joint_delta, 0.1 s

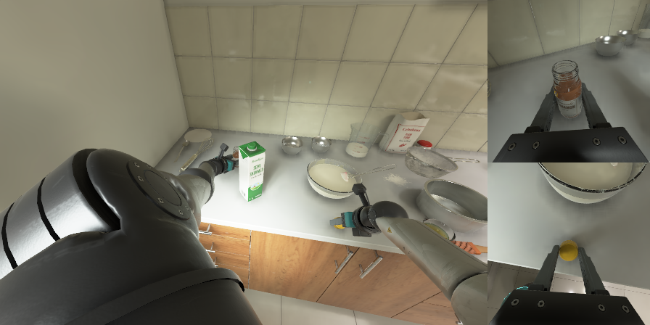R joints 68 -15 -107 30 -90 36 -4, 527 175 923, 32 39 -86, 78 -63 0, 38. L joints 27 37 57 19 87 -37 72, 445 656 938, 87 36 -33, 38 -93 -1, 42. Torso joints 401. Camera 59 70 1462, 45 64 -62, 82 -57 0

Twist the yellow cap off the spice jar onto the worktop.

R499500500499500499500532 L510510508473510495476524
